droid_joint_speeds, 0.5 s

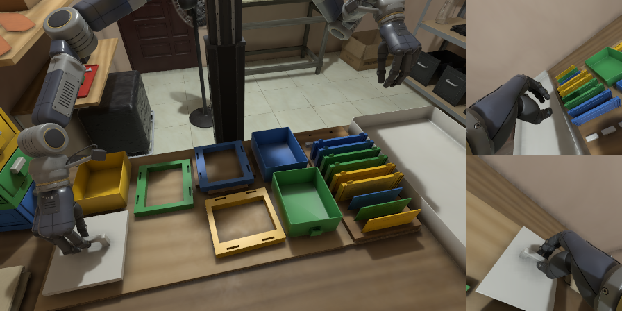R joints 52 69 -101 36 106 -28 -27, 638 -462 85, 7 2 -100, 100 0 7, 7, tips 16 35 124, 26 57 125, 7 57 125, -10 43 56, -22 42 51. L joints 91 48 -73 120 47 -75 11, 444 346 281, 18 0 -98, -98 0 -18, 16, tips 15 -31 125, 24 -62 125, 6 -62 125, -10 -40 66, -22 -39 60. Torso joints 703. Base. Camera 980 -164 627, -70 12 -70, 19 98 -2

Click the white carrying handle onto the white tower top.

[0.04, 0.07, -0.10, 0.10, 0.03, 0.02, 0.09, 1.00, 0.000, 0.000, 0.000, 0.000, 0.002, 0.001, 0.000, 0.000, 0.000, 0.000, 0.000, 0.000, 0.000, 0.000, 0.000, 0.03, -0.02, -0.01, 0.01, 0.00, 0.01, -0.02, 0.83, 0.000, 0.000, 0.000, 0.000, 0.000, 0.000, 0.000, 0.000, 0.000, 0.000, 0.000, 0.000, 0.000, 0.000, 0.000, 0.004, 0.000, 0.000, 0.000]
